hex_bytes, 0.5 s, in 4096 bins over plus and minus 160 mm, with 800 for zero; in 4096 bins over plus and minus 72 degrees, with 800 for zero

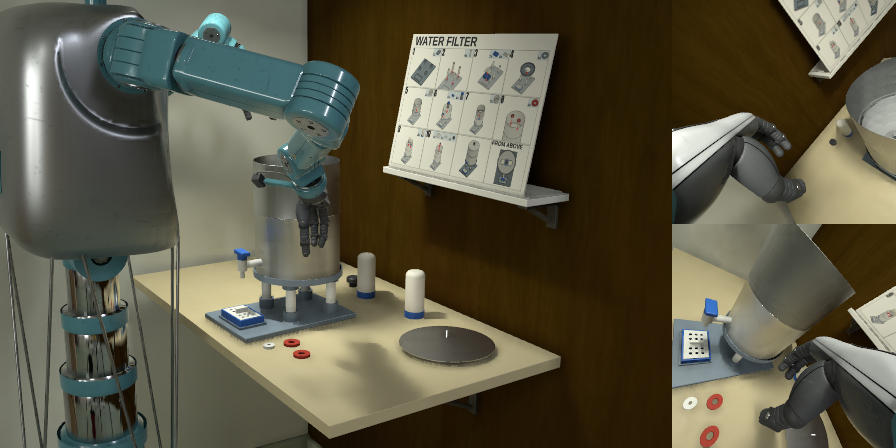R -45 402 1520, 0 100 0, 29 0 96, 57, tips 15 10 124, 23 85 126, 6 80 124. L -180 181 1913, 0 100 0, -92 0 -39, 46, tips 15 -17 124, 24 -77 125, 6 -78 126. Base. Camera 618, 0 23 97, 100 -1 0

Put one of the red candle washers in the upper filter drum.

8008008008008008004007FE7297EC7B58CF7E78026A35CA800800800800800800856800800800800800800800800800800800800
